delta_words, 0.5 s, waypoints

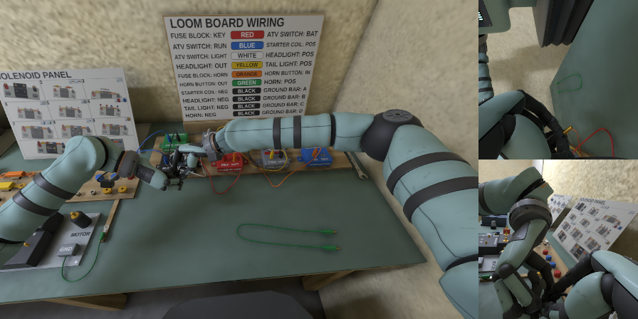R -160 409 312, -46 77 -43, -81 -17 56, 1, tips 12 29 104, 13 48 106, 5 37 56. L -160 429 308, 49 70 52, -77 7 64, 0, tips 15 -29 90, 16 -47 91, 5 -38 53. Base. Head -5 43. Camera 544, 1 75 67, 100 -1 0

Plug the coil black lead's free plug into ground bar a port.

R down 1 near 1 tipaway 0 close 1t502512496i503487495m500501497 L away 1 tipaway 0 close 1t502487492i502512493m500500500 B500500500
